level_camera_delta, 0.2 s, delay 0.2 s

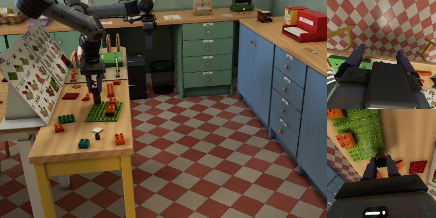R -314 559 1514, 0 100 0, -100 0 4, 30. L -99 495 2015, 0 100 0, 9 0 -100, 94. Base. Camera 1389, -2 40 92, 100 4 0

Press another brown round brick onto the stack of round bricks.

R502501500500500500491 L500500500 B500500500
